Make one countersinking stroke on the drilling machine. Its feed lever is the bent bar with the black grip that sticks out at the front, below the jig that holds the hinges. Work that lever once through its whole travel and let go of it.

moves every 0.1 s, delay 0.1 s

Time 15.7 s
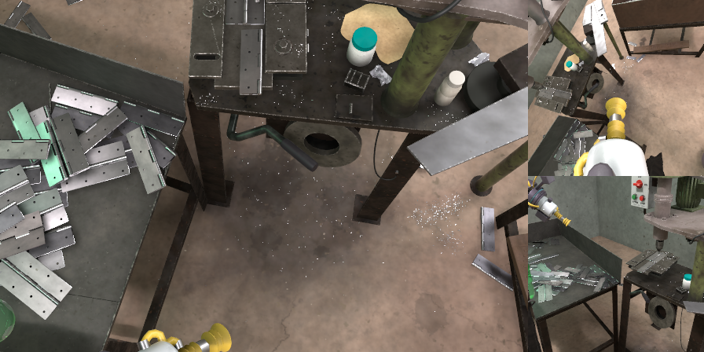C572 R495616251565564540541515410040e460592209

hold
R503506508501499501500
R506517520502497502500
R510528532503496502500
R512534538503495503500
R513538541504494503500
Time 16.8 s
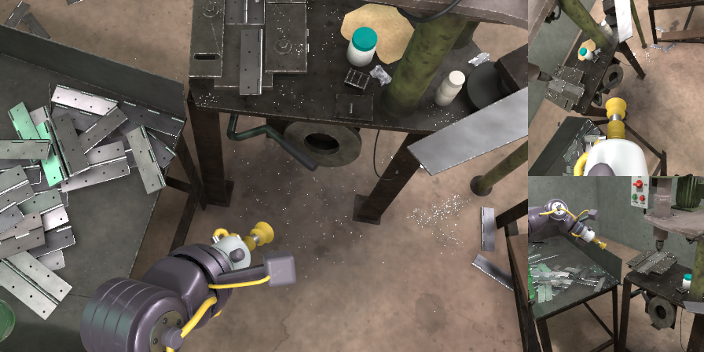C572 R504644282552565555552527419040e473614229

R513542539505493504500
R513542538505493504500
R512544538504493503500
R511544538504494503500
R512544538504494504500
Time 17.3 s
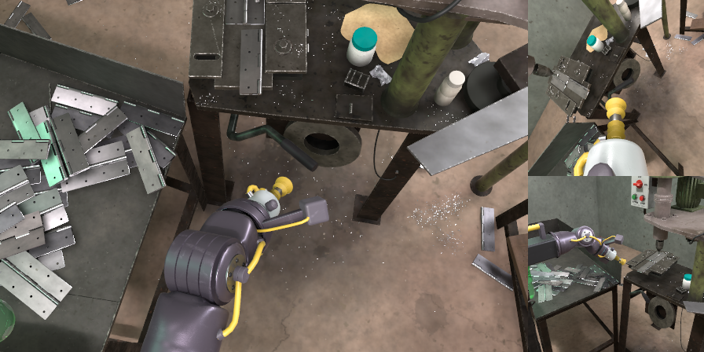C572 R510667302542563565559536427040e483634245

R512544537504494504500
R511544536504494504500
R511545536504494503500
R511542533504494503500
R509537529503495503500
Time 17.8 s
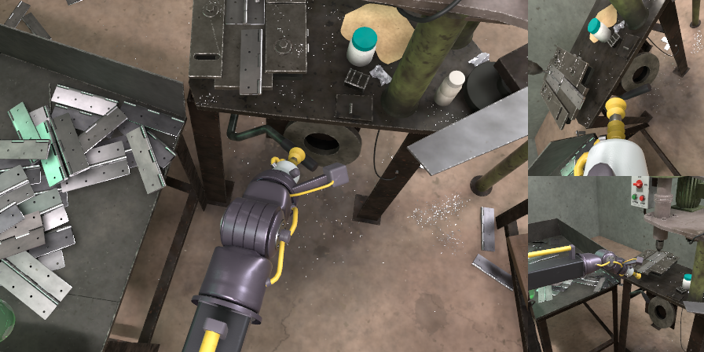C572 R516689321531561573563544437040e493655260

R507530523503495503500
R506526519502496502500
R504517513502498501500
hold
R500502501
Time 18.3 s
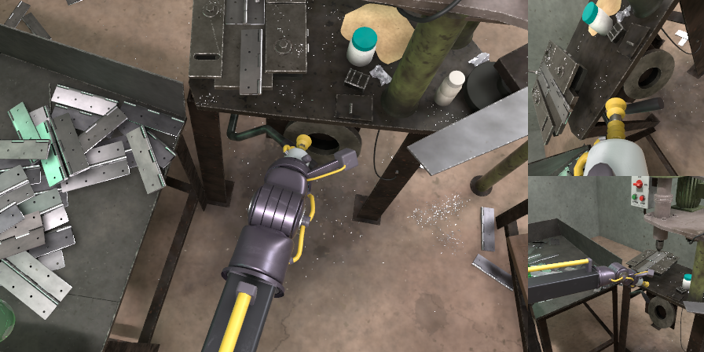C572 R519702331524559577565549442040e500669269

hold
hold
R502509507
R504518515
R505526520
R505527519
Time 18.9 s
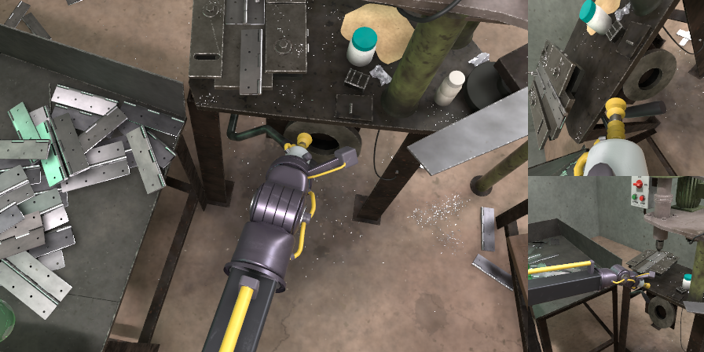C572 R520706333524559577565549442040e501673273

R503527514
R502527508
R500522502
R500518498
R499515495
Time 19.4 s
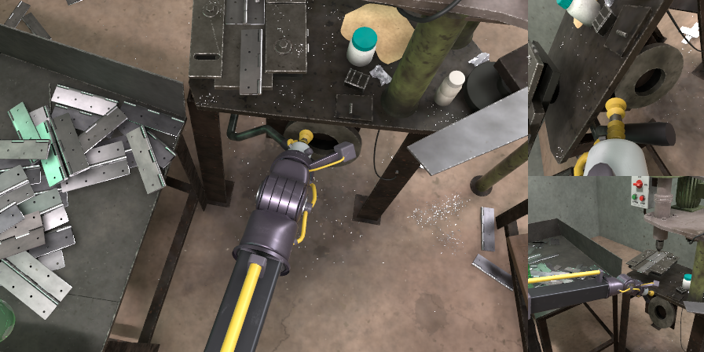C572 R521719339524559577565549442040e502685279

R499512494
R499516493
R499522491
R498525490
R498526490
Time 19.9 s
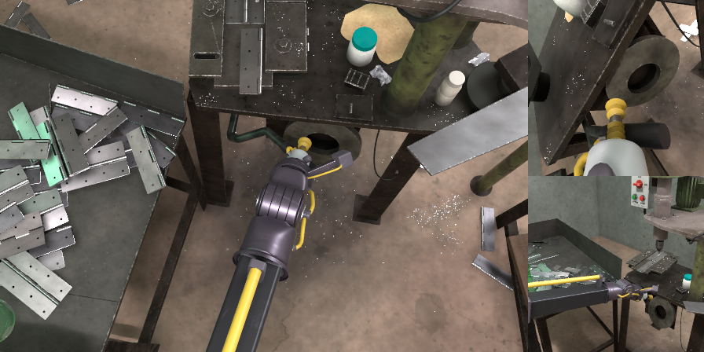C572 R521724338524559577565549442040e502690278

R498527491
R498526492
R499524493
R499522494
R499521494
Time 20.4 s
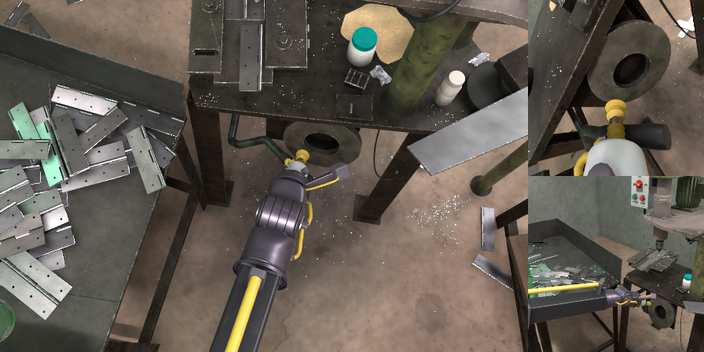C572 R521732336524559577565549442040e502697276

R499520495
R499519495
R499519495
hold
hold
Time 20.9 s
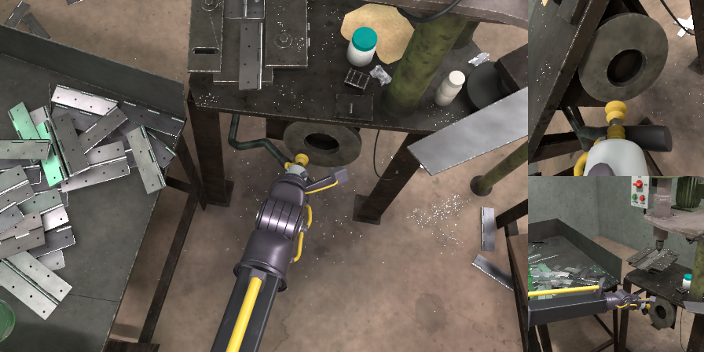C572 R521735335524559577565549442040e502700276

R498518494
hold
hold
R499509495
R499500496
R499490499502500499500
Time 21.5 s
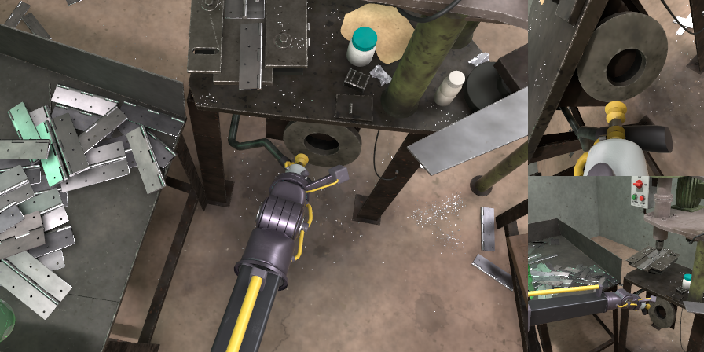C572 R521735335523560576565549442040e502700276

R500484501
R500485503
R500487503
R500488504
R500489504
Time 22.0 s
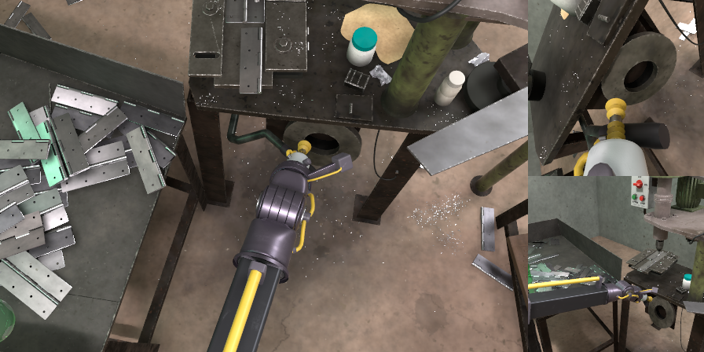C572 R521724338524559577565549442040e502691277

R500486504
R500481502
R498465496
R496457487
R493456478
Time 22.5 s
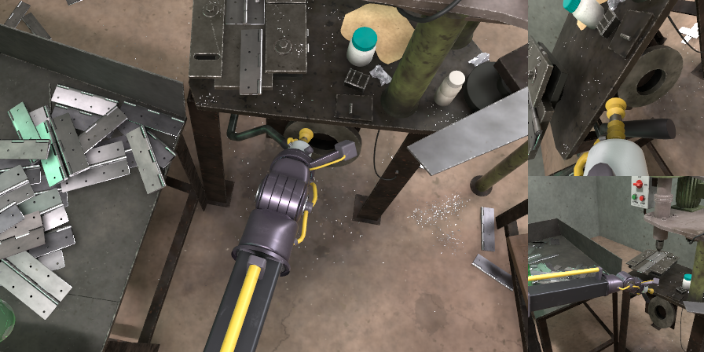C572 R521713338524559577565549442040e502681278

R491459471
R490464466
R490468465
R491474469
R492480475
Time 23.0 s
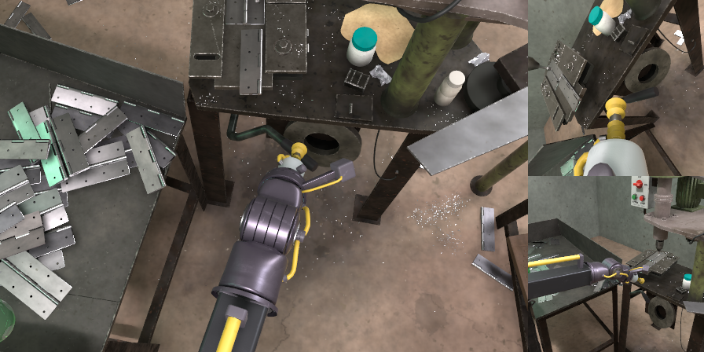C572 R516693322524559577566549443040e498663263

R495490485
R498496494
hold
hold
hold
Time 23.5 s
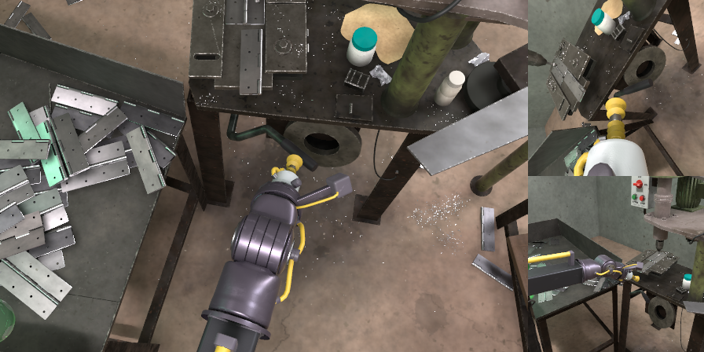C572 R515690317524559577566549443040e496658256

hold
hold
hold
hold
hold
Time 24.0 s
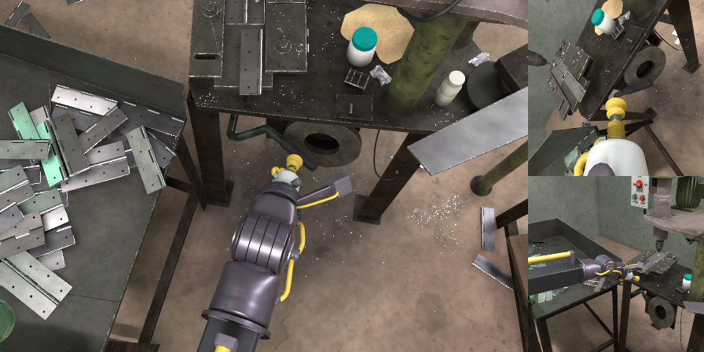C572 R515690317524559577566549443040e496658256

done
